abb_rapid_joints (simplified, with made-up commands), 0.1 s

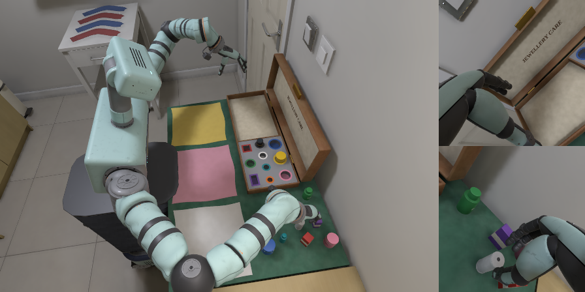R joints 97 83 -85 101 -125 58 -145, 629 -318 74, 0 1 -100, 100 0 0, 37, tips 12 14 104, 18 64 105, 3 63 105. L joints 93 88 -38 123 122 -113 96, 494 247 263, 0 0 -100, -100 0 0, 81, tips 13 10 103, 18 -89 104, 3 -90 105. Torso joints 128. Base. Camera 374 -582 883, 3 60 -80, 99 -13 -7
T_ROB_R: MoveAbsJ [96.6,83.2,-84.6,100.5,-125.3,58.0,-144.6], v10, fine, tool0;
T_ROB_R: g_MoveTo 36.8;
T_ROB_R: Set_thumb [12.1,14.3,104.4];
T_ROB_R: Set_index [18.3,63.9,105.3];
T_ROB_R: Set_middle [2.9,63.5,105.1];
T_ROB_L: MoveAbsJ [92.9,87.7,-38.3,123.4,122.0,-112.7,96.2], v10, fine, tool0;
T_ROB_L: g_MoveTo 80.6;
T_ROB_L: Set_thumb [12.7,10.3,103.3];
T_ROB_L: Set_index [17.8,-89.0,104.3];
T_ROB_L: Set_middle [3.4,-89.5,105.2];
Set_torso [127.8];
Set_base [0.0,0.0,0.0];

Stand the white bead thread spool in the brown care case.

T_ROB_R: MoveAbsJ [93.9,82.1,-85.0,100.4,-127.9,55.5,-141.6], v150, fine, tool0;
T_ROB_R: Set_thumb [12.2,14.3,104.4];
T_ROB_R: Set_index [18.3,64.0,105.3];
T_ROB_R: Set_middle [3.0,63.5,105.1];
T_ROB_L: MoveAbsJ [92.9,87.8,-38.3,123.4,122.0,-112.7,96.2], v10, fine, tool0;
